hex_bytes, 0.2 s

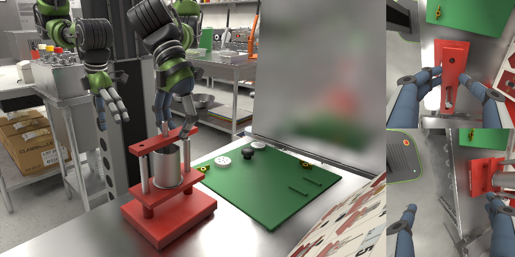R -232 270 698, 28 90 -32, 59 -43 -69, 126, tips 0 -75 146, 12 74 147, -12 74 147. L -41 227 532, -3 100 -1, 69 1 -72, 28, tips 0 23 145, 12 -23 146, -12 -23 147. Camera 1307, -1 39 92, 100 1 0

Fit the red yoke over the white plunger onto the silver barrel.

8008008008008008000008008008008008008008008008008037FC839800800800E4A800800800800800800800800800
